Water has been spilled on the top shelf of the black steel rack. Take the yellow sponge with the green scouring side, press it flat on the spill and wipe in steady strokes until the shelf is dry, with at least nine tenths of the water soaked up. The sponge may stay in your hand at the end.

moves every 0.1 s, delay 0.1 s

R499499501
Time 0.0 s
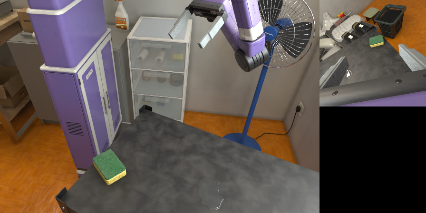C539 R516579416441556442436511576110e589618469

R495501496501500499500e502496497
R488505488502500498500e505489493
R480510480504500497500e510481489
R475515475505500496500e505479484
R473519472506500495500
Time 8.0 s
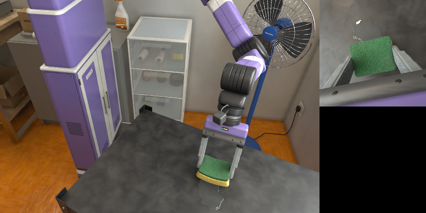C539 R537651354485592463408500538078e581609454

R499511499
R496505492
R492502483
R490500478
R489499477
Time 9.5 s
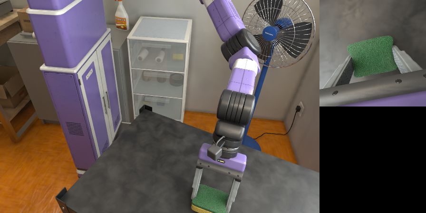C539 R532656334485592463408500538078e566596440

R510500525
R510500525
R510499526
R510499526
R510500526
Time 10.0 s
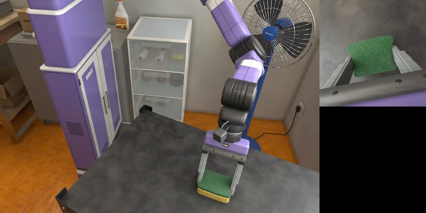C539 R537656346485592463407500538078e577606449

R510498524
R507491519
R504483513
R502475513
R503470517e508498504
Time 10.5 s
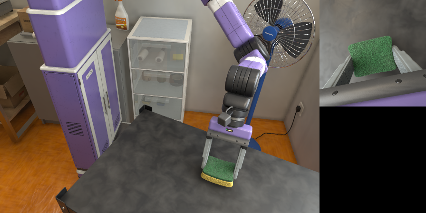C539 R541651356485592463407500538078e583610457

R503469521e508499506
R503472522
R502477520
R502483516
R501490510
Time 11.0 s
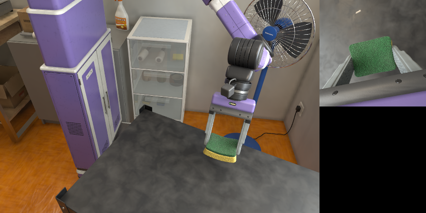C539 R542637366485592463407500538078e588609460

hold
hold
hold
hold
hold
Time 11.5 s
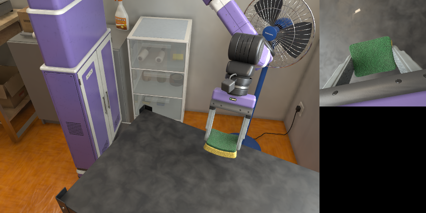C539 R543636368485592463407500538078e589609461

hold
hold
hold
hold
hold
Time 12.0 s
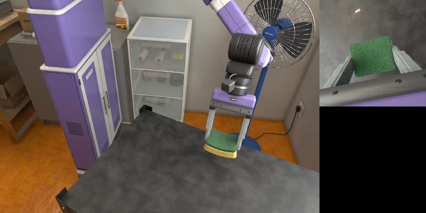C539 R543636368485592463407500538078e589609461

hold
hold
hold
hold
hold
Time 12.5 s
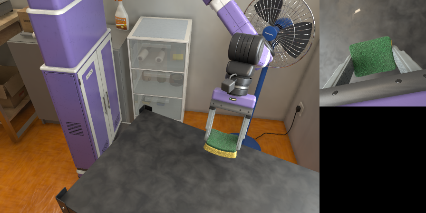C539 R543636368485592463407500538078e589609461

done
